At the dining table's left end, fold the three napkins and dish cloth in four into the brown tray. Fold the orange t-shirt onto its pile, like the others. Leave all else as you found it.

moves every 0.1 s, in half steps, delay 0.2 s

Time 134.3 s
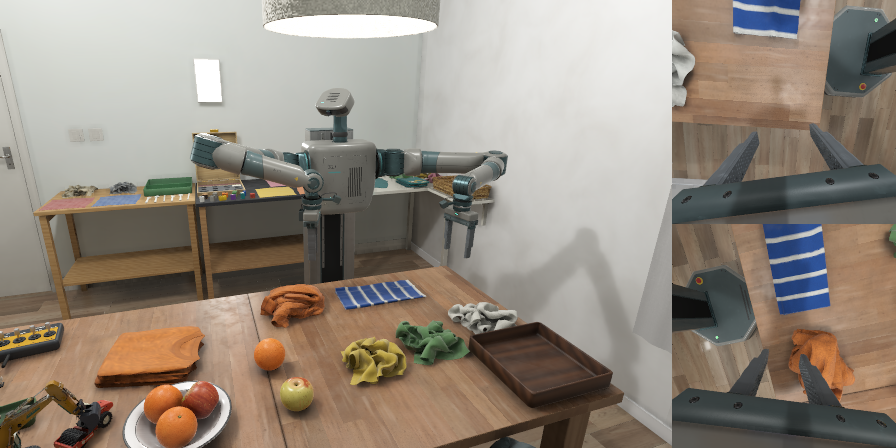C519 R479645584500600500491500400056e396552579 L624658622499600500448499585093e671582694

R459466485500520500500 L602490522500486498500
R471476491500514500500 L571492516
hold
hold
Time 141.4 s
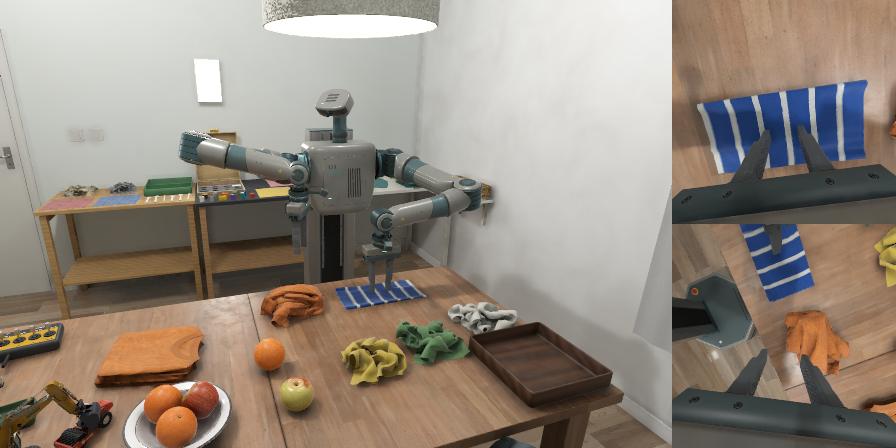C519 R470638580500600500477500403060e388551586 L541681582500600500404500471049e619597611

L502508502
L502506502
hold
L502502502500500500490
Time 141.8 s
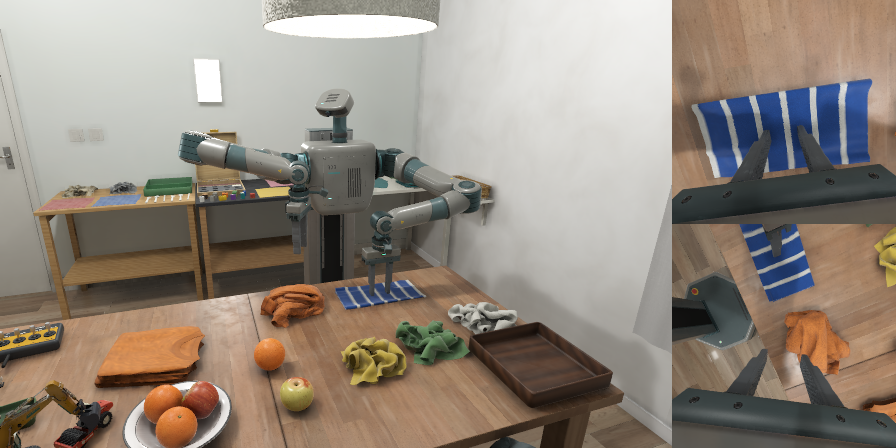C519 R470638580500600500477500403060e388551586 L541682583500600500404500471049e619598611

hold
hold
hold
L502502502500500500491
hold
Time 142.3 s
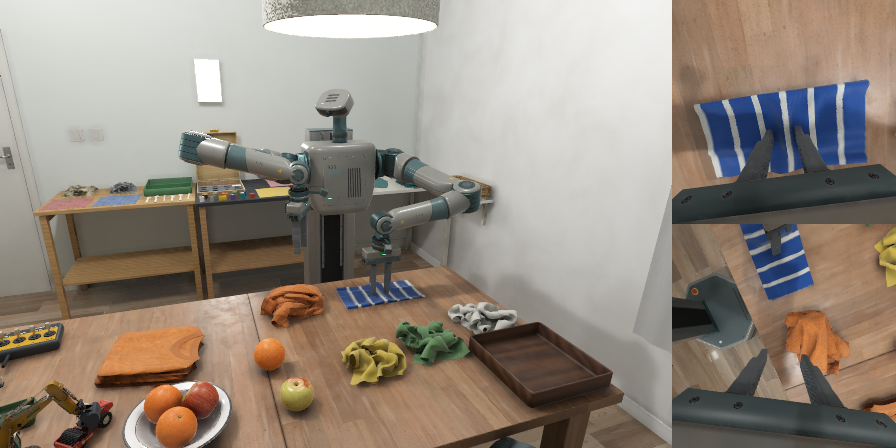C519 R470638580500600500477500403060e388551586 L541682583500600500404500471039e619598611

L502502502500500500490
hold
L502502502500500500491
hold
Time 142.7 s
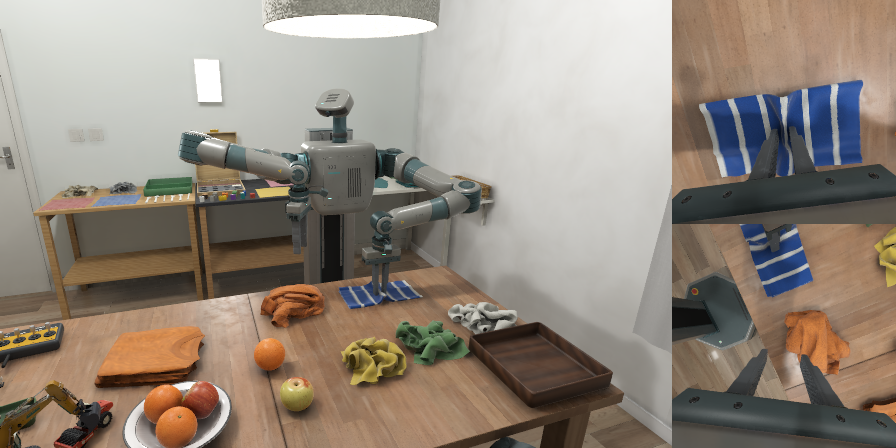C519 R470638580500600500477500403060e388551586 L541682583500600500404500471021e619598611

L502502502500500500494
L502502502500500500494
hold
hold
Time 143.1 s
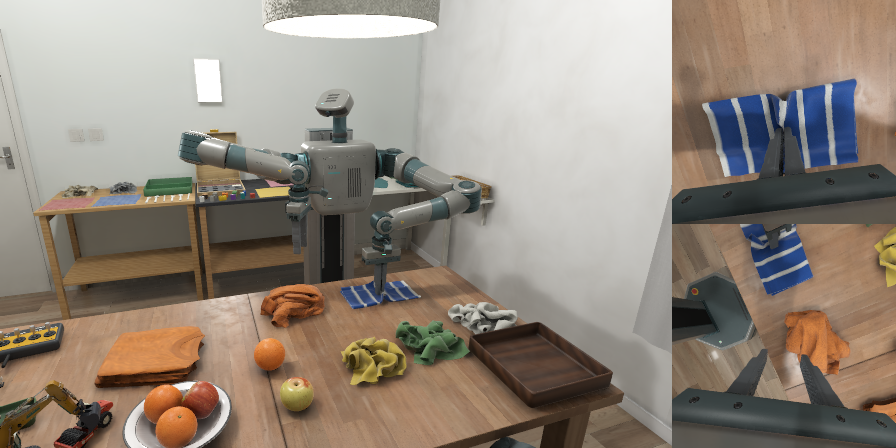C519 R470638580500600500477500403060e388551586 L540682583500600500404500471004e619598611

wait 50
L502494502
L502488502
L502480502
L502474502
L502470502
L500470502
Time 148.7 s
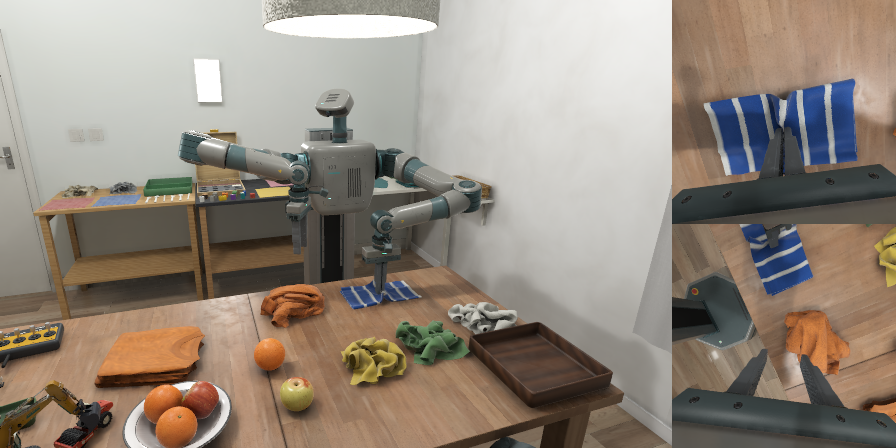C519 R470638580500600500477500403060e388551586 L541679583500600500404500471004e619597611

L502468502
L502466502e496472496
L502462502e496470496
L502460502e500472498
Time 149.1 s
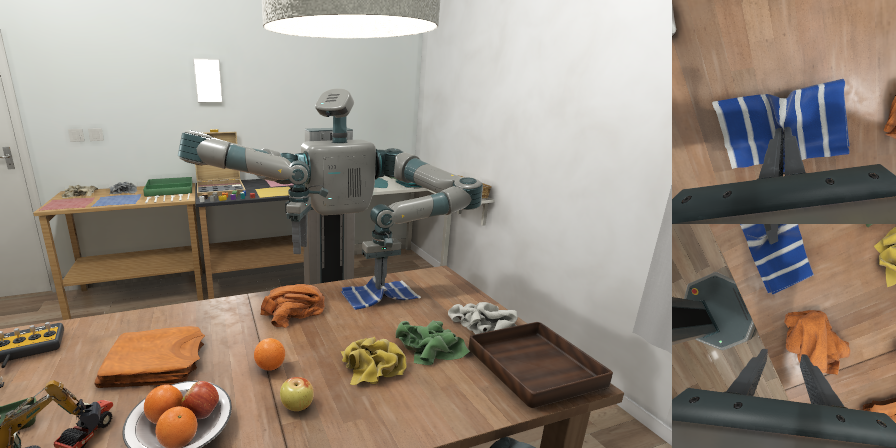C519 R470638580500600500477500403060e388551586 L541674583500600500404500471004e620593611

L502454502
L504450500
L504446500
L504446500
